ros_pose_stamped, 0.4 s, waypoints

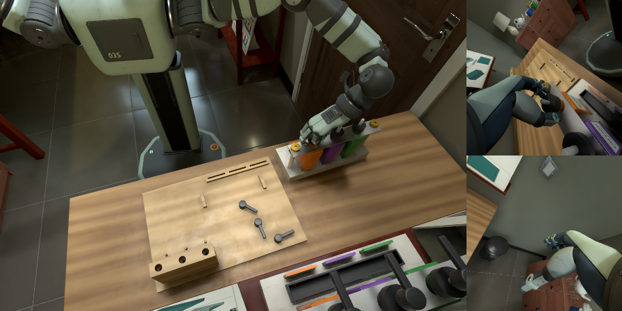R 476 -327 1239, 1 0 -100, 96 -29 0, 81, tips 13 -10 103, 18 89 104, 3 90 105, -11 90 102. L 403 509 948, 0 0 -100, -26 97 1, 44, tips 13 -11 105, 20 -68 105, 5 -68 105, -8 -34 55. Base. Camera 812 277 1536, -54 1 -84, 7 100 -3
right_pose: {position: {x: 0.4759, y: -0.3275, z: 1.2390}, orientation: {x: 0.803, y: 0.597, z: 0.003, w: 0.000}}
right_gripper: {position: 0.0806}
right_thumb: {thumb_x: 0.0126, thumb_y: -0.0104, thumb_z: 0.1033}
right_index: {index_x: 0.0177, index_y: 0.0890, index_z: 0.1043}
right_middle: {middle_x: 0.0033, middle_y: 0.0896, middle_z: 0.1053}
right_ring: {ring_x: -0.0105, ring_y: 0.0899, ring_z: 0.1022}
left_pose: {position: {x: 0.4031, y: 0.5091, z: 0.9483}, orientation: {x: 0.132, y: -0.991, z: -0.003, w: 0.001}}
left_gripper: {position: 0.0441}
left_thumb: {thumb_x: 0.0131, thumb_y: -0.0110, thumb_z: 0.1045}
left_index: {index_x: 0.0199, index_y: -0.0675, index_z: 0.1053}
left_middle: {middle_x: 0.0051, middle_y: -0.0678, middle_z: 0.1052}
left_ring: {ring_x: -0.0083, ring_y: -0.0338, ring_z: 0.0551}
base: {forward: 0.0000, left: 0.0000, turn_left: 0.000}

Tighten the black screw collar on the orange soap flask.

right_pose: {position: {x: 0.4754, y: -0.3291, z: 1.2387}, orientation: {x: 0.803, y: 0.597, z: 0.004, w: 0.000}}
left_pose: {position: {x: 0.4027, y: 0.5088, z: 0.9489}, orientation: {x: 0.556, y: -0.831, z: -0.002, w: 0.003}}
left_gripper: {position: 0.0445}
left_thumb: {thumb_x: 0.0132, thumb_y: -0.0108, thumb_z: 0.1045}
left_index: {index_x: 0.0199, index_y: -0.0680, index_z: 0.1053}
left_middle: {middle_x: 0.0051, middle_y: -0.0679, middle_z: 0.1051}
left_ring: {ring_x: -0.0082, ring_y: -0.0338, ring_z: 0.0544}
